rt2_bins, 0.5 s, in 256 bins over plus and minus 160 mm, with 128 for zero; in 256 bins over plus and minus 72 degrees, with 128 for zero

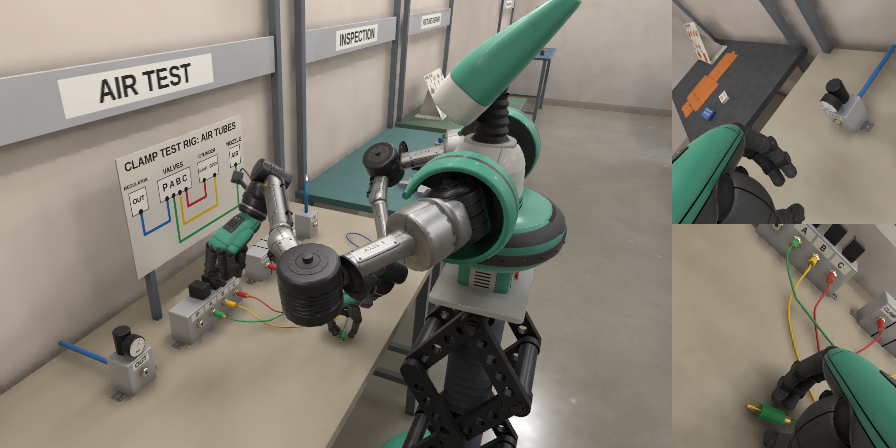R 277 95 15, 0 0 -100, 100 3 0, 25, tips 15 27 125, 23 66 126, 6 67 125, -10 40 66, -22 39 60. L 440 314 254, 0 0 -100, -40 -92 0, 24, tips 15 -27 124, 24 -66 125, 6 -66 125, -10 -41 66, -21 -39 60. Base. Camera -124 1016 798, 38 -82 -44, -90 -43 1

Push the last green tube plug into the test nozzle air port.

0 128 128 128 128 128 128 255 128 136 128 128 119 127 128 120 128 128 128 128 128 128 128 128 128 128 128 128 128 190 128 128 128 128 128 128 128 128 128 128 128 128 128 128 128 128 128 128
